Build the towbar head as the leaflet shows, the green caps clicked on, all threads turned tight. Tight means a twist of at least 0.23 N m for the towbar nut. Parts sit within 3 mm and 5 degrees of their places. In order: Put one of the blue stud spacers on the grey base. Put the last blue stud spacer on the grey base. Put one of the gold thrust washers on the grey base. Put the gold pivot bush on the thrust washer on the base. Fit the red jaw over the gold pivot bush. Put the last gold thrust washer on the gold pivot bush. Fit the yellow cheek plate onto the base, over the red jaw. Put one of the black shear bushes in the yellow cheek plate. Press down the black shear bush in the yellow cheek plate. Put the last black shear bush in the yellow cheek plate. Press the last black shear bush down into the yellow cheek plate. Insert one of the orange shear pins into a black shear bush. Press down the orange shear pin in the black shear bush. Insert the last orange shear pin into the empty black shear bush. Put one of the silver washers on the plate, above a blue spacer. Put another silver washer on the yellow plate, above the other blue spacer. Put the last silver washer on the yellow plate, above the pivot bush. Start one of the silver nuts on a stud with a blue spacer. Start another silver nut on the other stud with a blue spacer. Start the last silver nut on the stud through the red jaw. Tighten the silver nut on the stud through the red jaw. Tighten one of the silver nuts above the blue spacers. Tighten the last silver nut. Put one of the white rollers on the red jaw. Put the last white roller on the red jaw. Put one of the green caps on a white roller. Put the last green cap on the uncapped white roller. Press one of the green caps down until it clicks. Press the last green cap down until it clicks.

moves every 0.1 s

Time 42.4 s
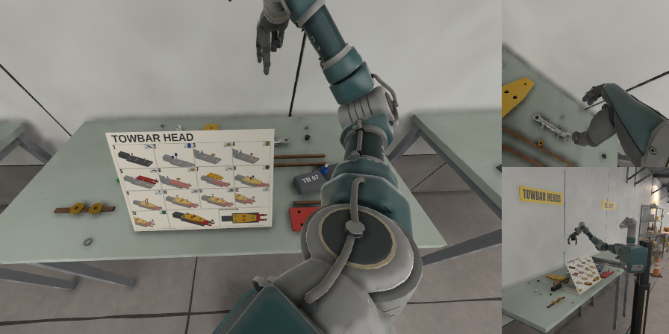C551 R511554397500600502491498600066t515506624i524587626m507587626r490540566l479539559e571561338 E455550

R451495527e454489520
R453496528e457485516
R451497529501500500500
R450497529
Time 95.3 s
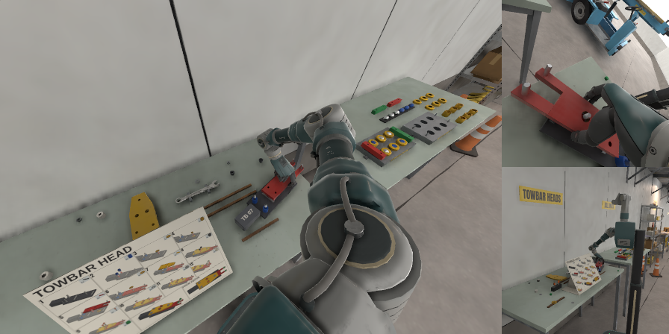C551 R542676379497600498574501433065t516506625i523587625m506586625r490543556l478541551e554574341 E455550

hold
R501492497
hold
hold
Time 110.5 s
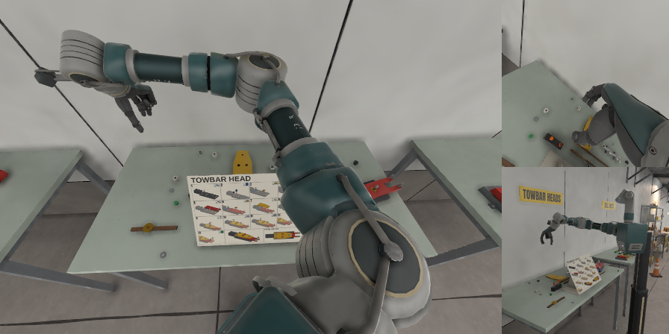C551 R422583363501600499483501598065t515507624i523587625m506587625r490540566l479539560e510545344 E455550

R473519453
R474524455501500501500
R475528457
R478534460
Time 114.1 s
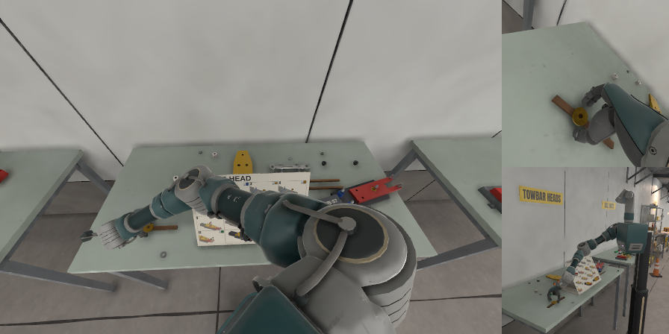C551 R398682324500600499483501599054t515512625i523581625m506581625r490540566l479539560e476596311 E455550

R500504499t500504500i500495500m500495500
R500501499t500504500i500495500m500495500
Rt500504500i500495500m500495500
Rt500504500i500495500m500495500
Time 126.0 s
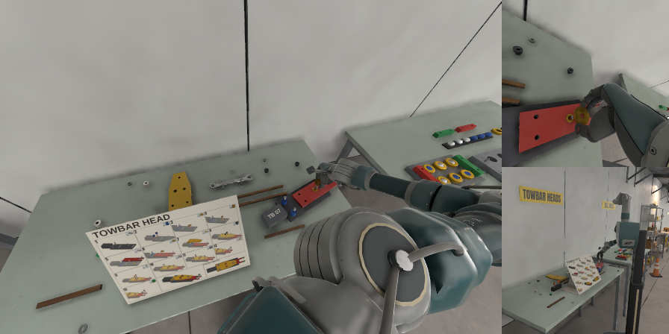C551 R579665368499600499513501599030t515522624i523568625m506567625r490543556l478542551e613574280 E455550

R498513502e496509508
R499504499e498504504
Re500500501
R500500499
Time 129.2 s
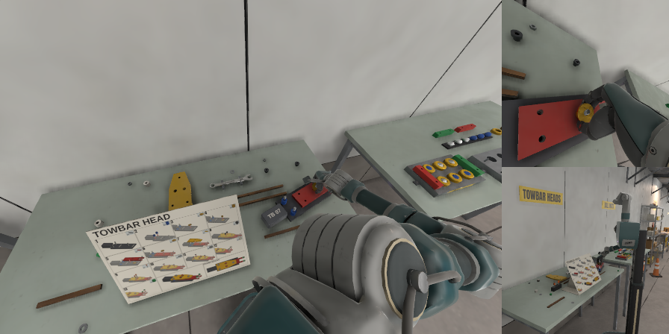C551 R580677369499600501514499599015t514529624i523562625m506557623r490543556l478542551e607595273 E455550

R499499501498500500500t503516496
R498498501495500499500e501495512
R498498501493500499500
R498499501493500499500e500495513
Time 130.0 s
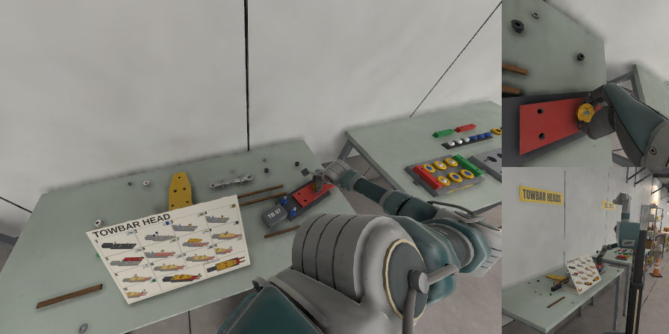C551 R580677368502599484514515598014t514530624i524562625m506556623r490543556l478542551e607592281 E455550

R499500499493500499500e496504510
R499500499492500499500e495504510
R499501499492500498500e494506510
R499502499493500498500e494507509
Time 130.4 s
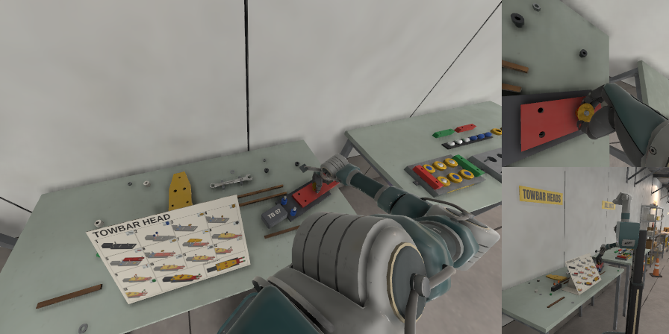C551 R580676368504597475514524596015t514530624i524563626m506556623r490543556l478542551e605594284 E455550

R499504498495500499500e493511504
R499507497e493513500
R499509497e493513499
R499511496e493512499
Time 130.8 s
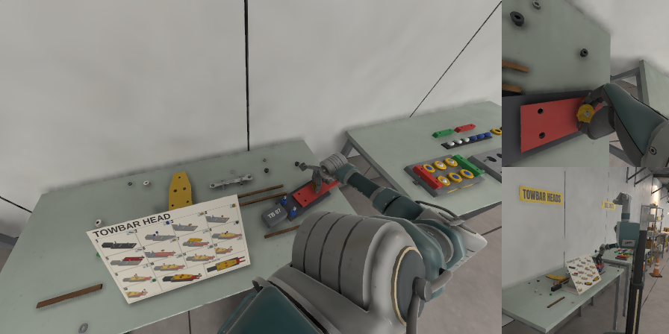C551 R580676370504596474514525596015t514528625i523562625m506555623r490543556l478542551e603598284 E455550

R499512496e493511499
R500513495e494510500
R500513495
R500513494
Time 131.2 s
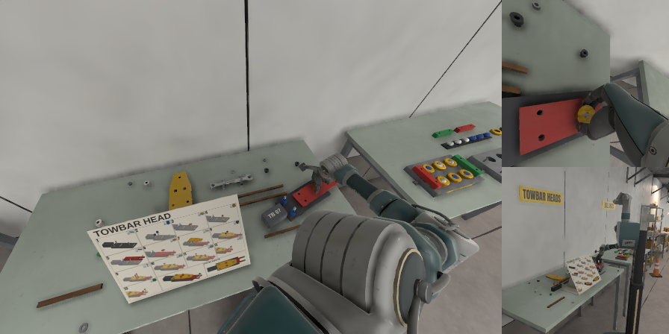C551 R580677370504597475514525596016t514526625i523560624m506555623r490543556l478542551e602601283 E455550

Rt502519494
Ri500495499
hold
hold
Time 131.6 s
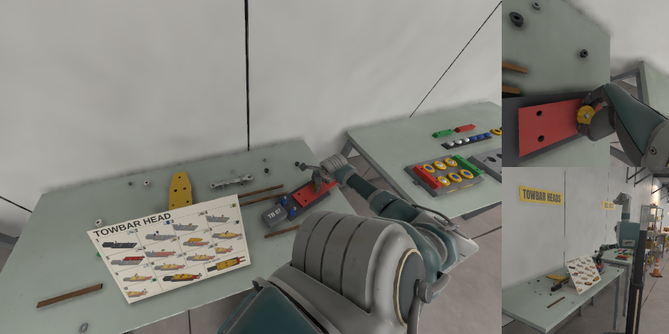C551 R580677370503597475514525596017t514525624i523559623m506555623r490543556l478542551e602601283 E455550

hold
hold
hold
hold
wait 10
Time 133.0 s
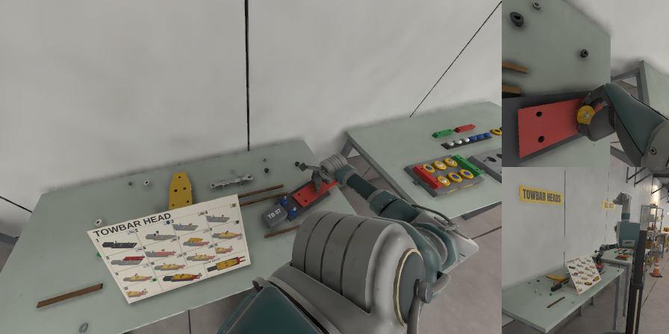C551 R580677370503597475514525596017t514525624i523559623m506555623r490543556l478542551e602601283 E455550

hold
hold
hold
hold
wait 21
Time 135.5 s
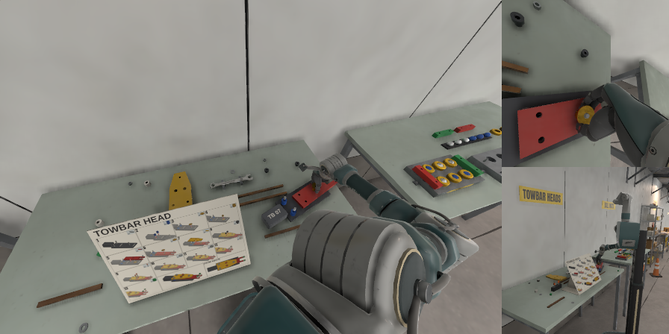C551 R580677370503597475514525596017t514525624i523559623m506555623r490543556l478542551e602601283 E455550

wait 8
Ri499496500
hold
hold
hold
hold
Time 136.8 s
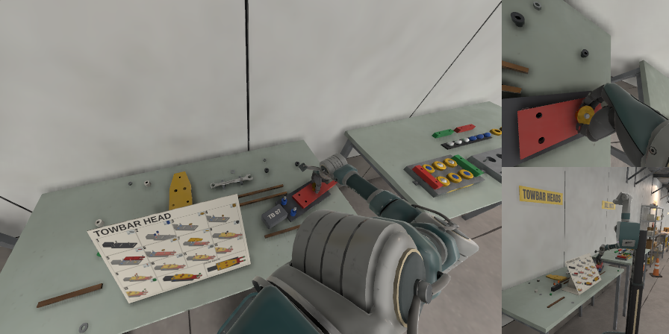C551 R580677370503597474514525596017t514524624i523558623m506555623r490543556l478542551e602601283 E455550

hold
hold
hold
hold
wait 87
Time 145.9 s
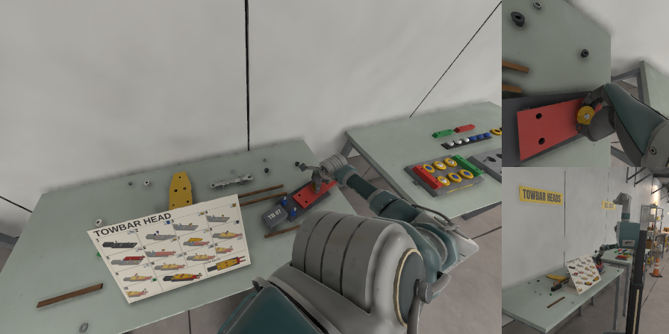C551 R580677370504597474514525596017t514524624i523558623m506555623r490543556l478542551e602601283 E455550

R500509496494500500500
R500507497491500500500e497499512
R500505499490500500500e495500514
R500504499490500501500e494501514
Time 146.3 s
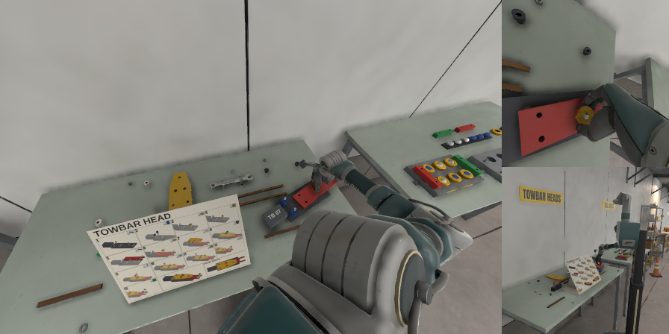C551 R580677370503594466513533593018t514524625i523559624m506555623r490543556l478542551e601601286 E455550

R500502500490500501500e494501514
R499499500491500501500
R499493500e498499509
R499488500i499493498m500499499e500497505
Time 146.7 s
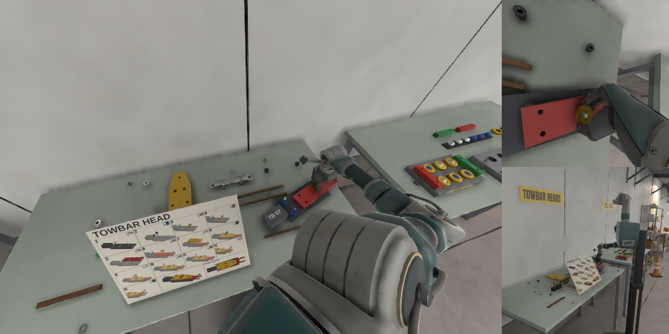C551 R580675368501591458512542590017t514526624i524561625m506556623r490543556l478542551e599600289 E455550

R498489501t503519495i499491497e500497504
R498493502
hold
Rt501511497i499495499m500498500
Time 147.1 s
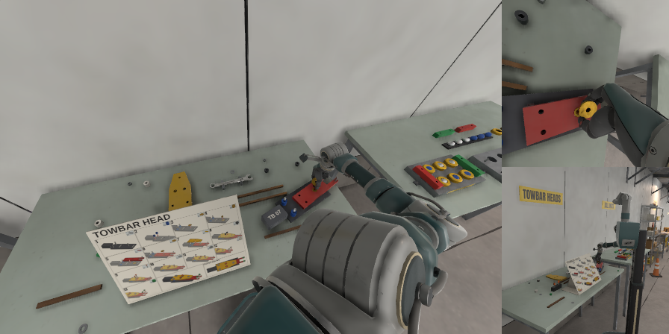C551 R579673369501591458512542590003t515537622i523556624m506555622r490543556l478542551e600600289 E455550

Rt501508498i499497499m500499500
Rt501510497i499496499m500499500
hold
Rt501506499m500499501
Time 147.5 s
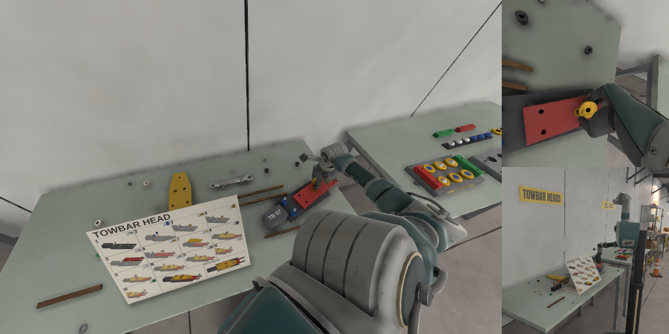C551 R579673369501591458512542590003t515537622i523557624m506554622r490543556l478542551e600600289 E455550

R500498500t501505499i500497499m500499500
R500491500t500502500i500499500
R500483499t500500499i500501500m500501499
R499479499t500498500i500502500m500502500e503495501
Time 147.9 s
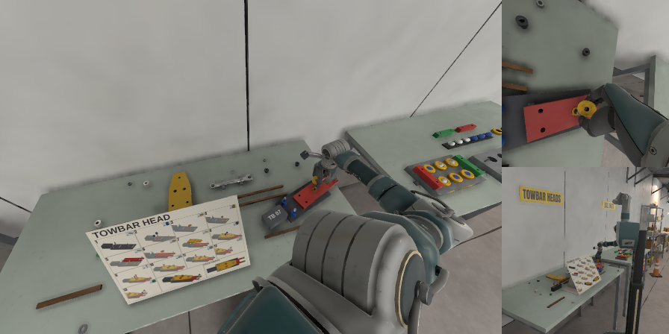C551 R579668369501591458512542590002t515538622i523557624m506554622r490543556l478542551e601598289 E455550

R499481499t500496500i500503500m500503500e502497501
R499489499t500496500i500503500m500503500
R499496499t500493500i500507500m500508500r500499501l500499501
Rt500487501i500513501m500515502r500500503
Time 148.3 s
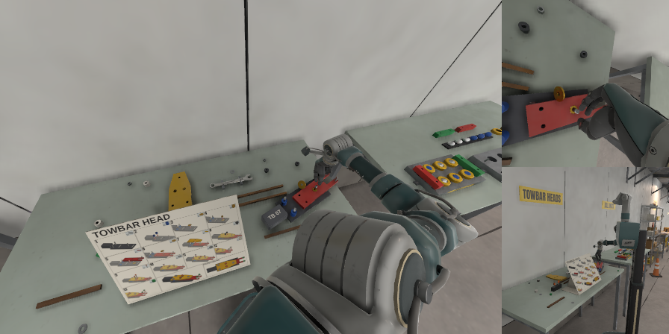C551 R579664369501591458512542590015t515532622i524563624m506560623r490543556l478541551e602597289 E455550

Rt500482502i500517501m500520502r500499505l500499504
Rt500484502i500515501m500517502r500499503l501499503
Rr500498506l501499506
Rt500495500
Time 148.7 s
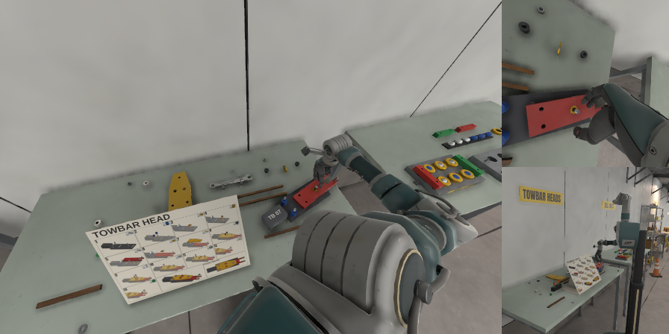C551 R579664369501590457512542590050t515514625i524580625m506580625r490541562l478540556e602597289 E455550

Ri500502500r500499504
Rm500501500r500500502l500500502
Rr500500502
hold
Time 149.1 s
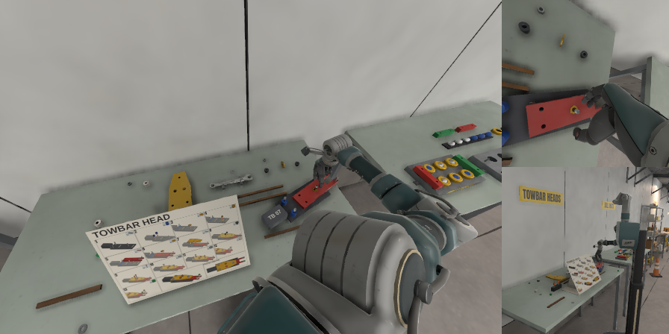C551 R579664369501591457512542590052t515513624i524581625m506581625r490541566l478539559e602597289 E455550

hold
hold
hold
hold
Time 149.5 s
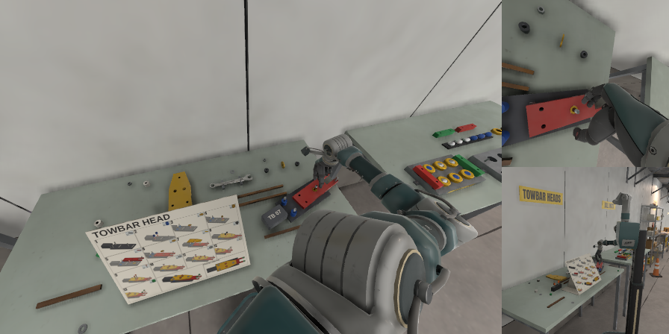C551 R579664369501591457512542590052t515513624i524581625m506581625r490541566l478539559e602597289 E455550

hold
hold
hold
hold
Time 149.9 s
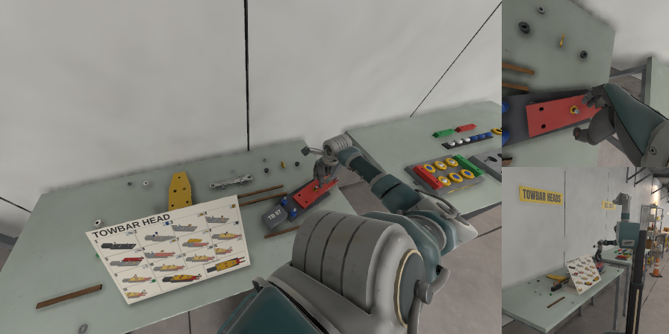C551 R579664369501591457512542590052t515513624i524581625m506581625r490541566l478539559e602597289 E455550

hold
hold
hold
hold
hold
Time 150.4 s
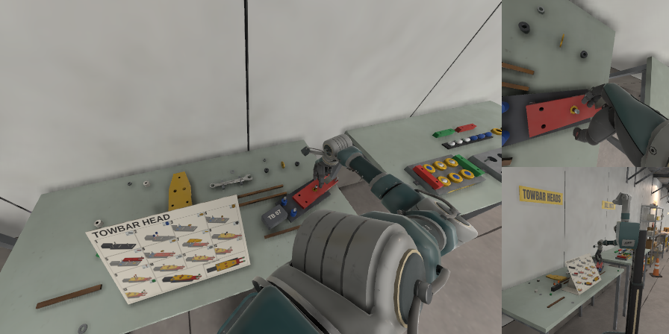C551 R579664369501591457512542590052t515513624i524581625m506581625r490541566l478539559e602597289 E455550

hold
hold
R500499499e503491505
Re508478509
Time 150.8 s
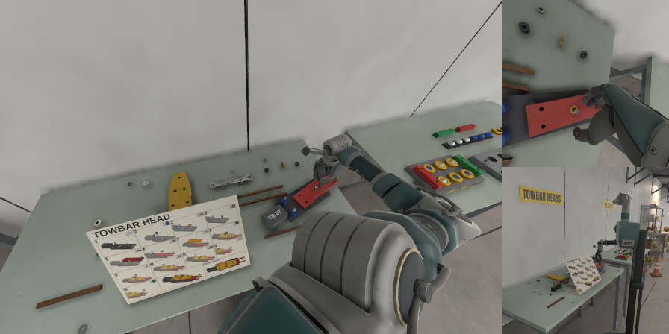C551 R579664369501591458512542590052t515513624i524581625m506581625r490541566l478539559e602596289 E455550

Re510470513
Re509469513
Re506470515
Re504471515
